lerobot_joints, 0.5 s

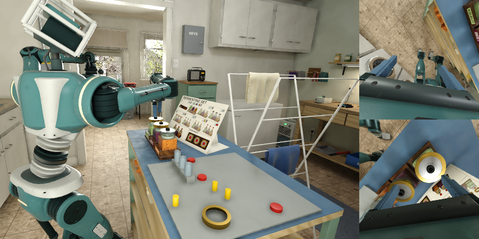R joints 96 15 -89 63 -86 94 117, 568 -78 188, 1 1 -100, 93 37 1, 110. L joints 143 53 -121 120 -57 88 -122, 352 221 288, 0 0 -100, 0 -100 0, 110. Torso joints 423. Base. Camera -436 -784 469, 85 46 -25, 49 -87 3
{"right_j1.pos": 96.0, "right_j2.pos": 15.0, "right_j3.pos": -89.4, "right_j4.pos": 63.5, "right_j5.pos": -86.1, "right_j6.pos": 93.7, "right_j7.pos": 116.6, "right_grip.pos": 100, "left_j1.pos": 143.3, "left_j2.pos": 53.1, "left_j3.pos": -120.6, "left_j4.pos": 119.7, "left_j5.pos": -57.2, "left_j6.pos": 88.5, "left_j7.pos": -122.3, "left_grip.pos": 100, "t1.pos": 423.3, "forward.pos": 0.0, "left.pos": 0.0, "turn_left.pos": 0.0}

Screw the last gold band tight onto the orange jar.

{"right_j1.pos": 97.6, "right_j2.pos": 42.5, "right_j3.pos": -86.4, "right_j4.pos": 97.6, "right_j5.pos": -83.1, "right_j6.pos": 97.6, "right_j7.pos": 104.1, "right_grip.pos": 100, "left_j1.pos": 143.3, "left_j2.pos": 53.0, "left_j3.pos": -120.6, "left_j4.pos": 119.8, "left_j5.pos": -57.3, "left_j6.pos": 88.5, "left_j7.pos": -122.2, "left_grip.pos": 100, "t1.pos": 423.2, "forward.pos": 0.0, "left.pos": 0.0, "turn_left.pos": 0.0}
